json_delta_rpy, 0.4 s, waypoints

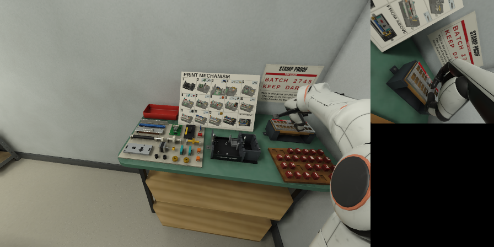R 729 -179 92, 17 -46 -87, 98 14 12, 5, tips 25 47 154, 25 84 156, 9 64 89, -14 61 80, -31 59 73. Base. Camera 25 180 535, 77 22 -60, 28 -96 0

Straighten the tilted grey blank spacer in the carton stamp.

{"arm": {"position": {"x": -0.2, "y": -1.0, "z": -2.2}, "rotation": {"roll": -1.6, "pitch": 0.3, "yaw": -0.5}, "grip": 0.00, "thumb": {"thumb_x": 0.6, "thumb_y": 4.6, "thumb_z": -2.0}, "index": {"index_x": 0.4, "index_y": -3.3, "index_z": -1.5}, "middle": {"middle_x": 0.0, "middle_y": -0.6, "middle_z": 0.3}, "ring": {"ring_x": -0.4, "ring_y": -0.3, "ring_z": -0.1}, "little": {"little_x": 0.7, "little_y": -0.3, "little_z": 0.6}}}
